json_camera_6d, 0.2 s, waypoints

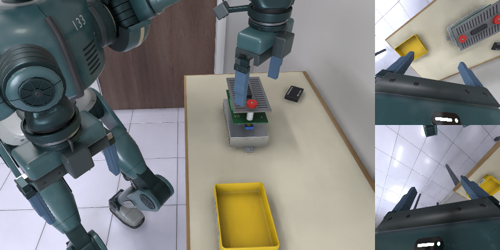R -167 103 463, 3 75 66, 67 -51 54, 110. L 138 -79 569, 3 75 66, 67 -51 54, 110. Base. Camera 1325, -3 -75 -66
{"right": {"position": [-0.167, 0.103, 0.463], "rotation": [-0.741, -0.427, 0.518, 0.670, -0.508, 0.541], "gripper": 0.110}, "left": {"position": [0.138, -0.079, 0.569], "rotation": [-0.741, -0.427, 0.518, 0.671, -0.505, 0.543], "gripper": 0.110}, "base": [0.000, 0.000, 0.000]}

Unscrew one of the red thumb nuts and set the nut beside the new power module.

{"right": {"position": [-0.167, 0.103, 0.463], "rotation": [-0.741, -0.427, 0.518, 0.670, -0.508, 0.541], "gripper": 0.110}, "left": {"position": [0.138, -0.081, 0.571], "rotation": [-0.674, -0.474, 0.567, 0.739, -0.462, 0.491], "gripper": 0.070}, "base": [0.000, 0.000, 0.000]}
